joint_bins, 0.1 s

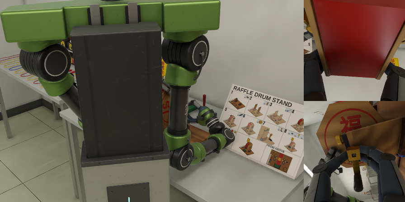R joints 50 -13 93 128 -87 87, 452 -311 172, 80 60 -4, -13 11 -99, 18, tips 0 -19 145, 12 17 145, -12 17 146. L joints -49 23 101 -37 -81 -88, 544 -228 243, 39 -54 -74, 81 59 0, 79, tips 0 48 145, 12 -48 147, -12 -48 146. Torso joints 638. Base. Camera -967 10 905, 90 -10 -43, -13 -99 -3

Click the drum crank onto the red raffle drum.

126 128 128 128 129 127 8 128 128 128 128 128 128 128 128 128 127 128 128 128 128 128 129 128 128 128 128 128 128 128 128 128 128 128 128 128
